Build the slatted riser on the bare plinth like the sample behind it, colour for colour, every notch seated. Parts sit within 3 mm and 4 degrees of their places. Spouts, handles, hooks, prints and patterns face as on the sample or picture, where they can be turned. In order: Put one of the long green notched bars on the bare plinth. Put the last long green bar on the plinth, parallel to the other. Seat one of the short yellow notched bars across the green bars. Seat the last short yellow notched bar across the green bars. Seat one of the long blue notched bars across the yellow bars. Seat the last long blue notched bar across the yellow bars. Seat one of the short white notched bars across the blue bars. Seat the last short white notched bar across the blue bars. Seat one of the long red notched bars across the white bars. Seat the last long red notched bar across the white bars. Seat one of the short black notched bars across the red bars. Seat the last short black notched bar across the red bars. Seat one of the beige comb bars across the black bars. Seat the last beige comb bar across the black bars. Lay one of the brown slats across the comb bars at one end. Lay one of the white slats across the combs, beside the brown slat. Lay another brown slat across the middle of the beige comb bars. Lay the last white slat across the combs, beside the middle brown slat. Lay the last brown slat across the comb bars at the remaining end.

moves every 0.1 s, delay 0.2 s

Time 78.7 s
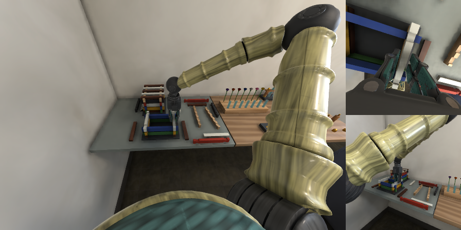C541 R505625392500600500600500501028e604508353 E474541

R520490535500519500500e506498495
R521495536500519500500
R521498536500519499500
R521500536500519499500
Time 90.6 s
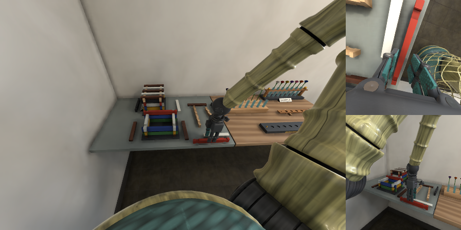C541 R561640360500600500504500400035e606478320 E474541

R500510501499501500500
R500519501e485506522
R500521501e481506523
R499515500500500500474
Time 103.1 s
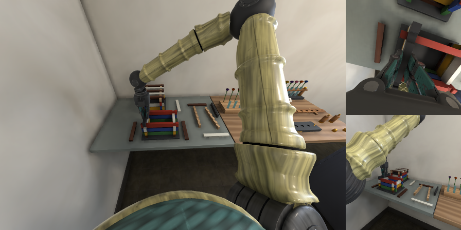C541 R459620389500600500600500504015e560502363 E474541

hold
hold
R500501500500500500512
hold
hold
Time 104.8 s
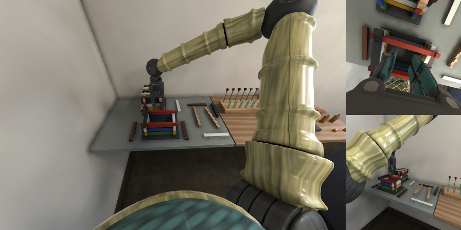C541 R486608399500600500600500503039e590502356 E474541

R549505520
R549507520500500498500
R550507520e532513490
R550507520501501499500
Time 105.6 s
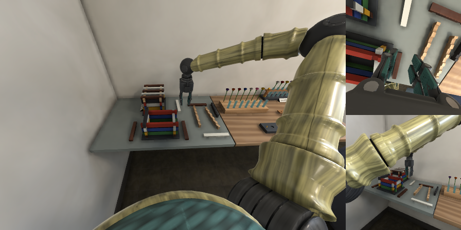C541 R529613417501600500600499502039e621517348 E474541

R548512519e522516491
R548513519e521516491
R548514519501501499500
R548516519
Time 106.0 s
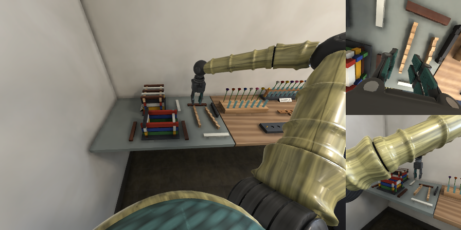C541 R550619425502600499600498502039e632525344 E474541

R547517519
R547518519500501498500
R546521518
R542523517
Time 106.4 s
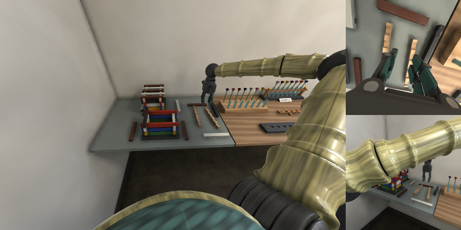C541 R571626433502600500600498501039e640535340 E474541

R535523514
R525521510501500499500
R513516506
R505510502
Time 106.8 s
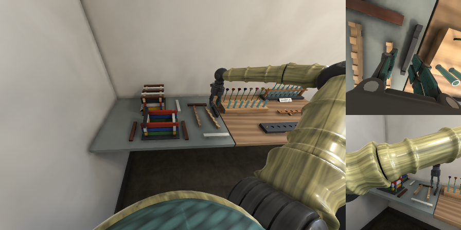C541 R588636439503600499600497501039e643542340 E474541

R499503500
R497499498
hold
hold
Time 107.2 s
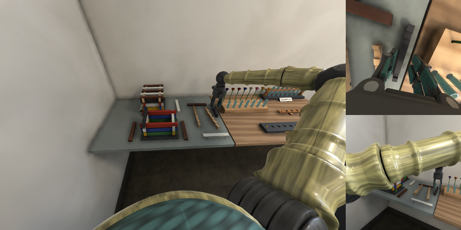C541 R589641440504600500600496501039e641543339 E474541

hold
hold
R498500499
R498500499
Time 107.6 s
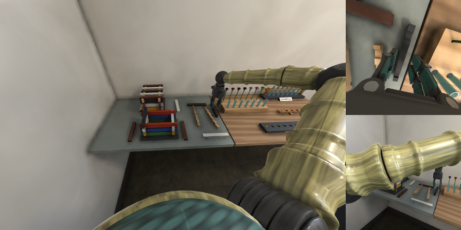C541 R588640439504600500600496501039e640542339 E474541

hold
hold
hold
hold
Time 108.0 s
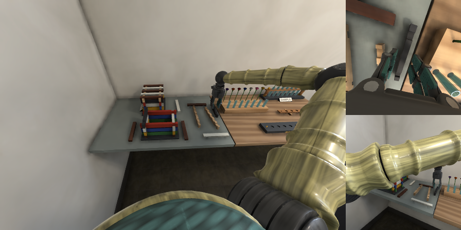C541 R589639440504600500600496501039e642542340 E474541

hold
hold
hold
hold
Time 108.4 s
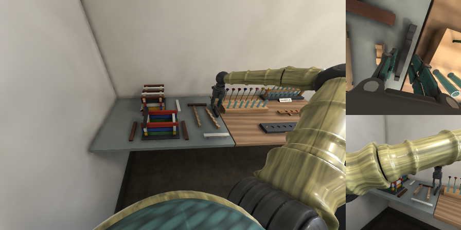C541 R591640440504600500600496501039e643543340 E474541

hold
hold
hold
hold
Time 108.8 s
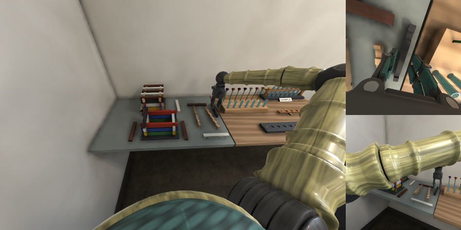C541 R590640440504600500600496501039e642543340 E474541

R498498499
hold
hold
R500500499
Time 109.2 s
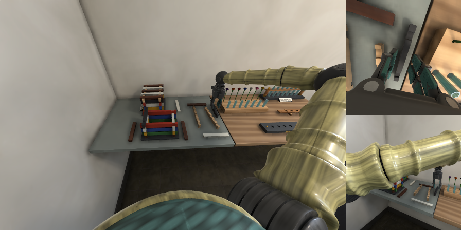C541 R589640440504600500600496501039e642542340 E474541

hold
R500506500
R500516501
R500522501
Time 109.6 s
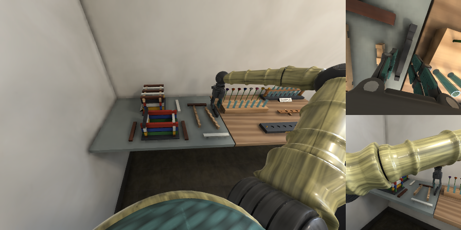C541 R590640440504600500600496501039e643543341 E474541

R500520501
R500513500500499500470
R499505499
hold
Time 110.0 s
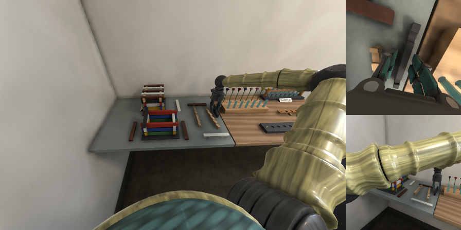C541 R590648441504600500600496501039e641544343 E474541

hold
hold
hold
hold
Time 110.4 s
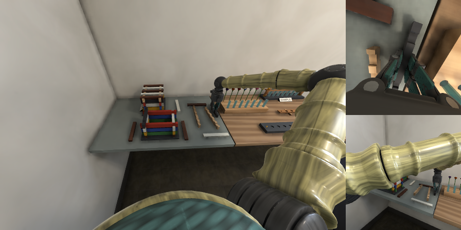C541 R589649440504600500600496502016e640544342 E474541

hold
R499500499
hold
hold
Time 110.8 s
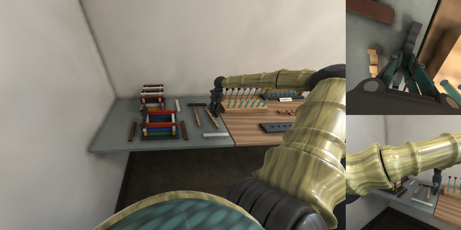C541 R589649440504600500600496502016e640544343 E474541

R501500500
R502501500
R502501500
hold
